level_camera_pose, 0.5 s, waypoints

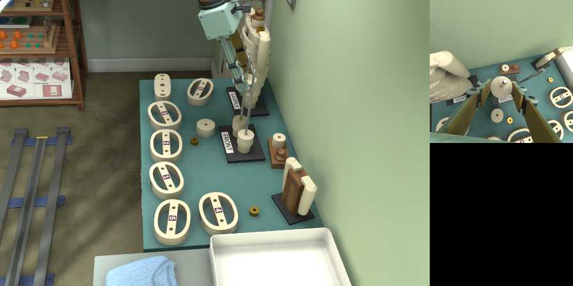R 139 777 1173, 41 90 -11, -25 -1 -97, 58. Base. Camera 1010, 4 66 75, 100 -7 0
R535694543541590489475499403058 B500500500

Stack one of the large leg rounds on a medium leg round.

R535721543542590489476500403045
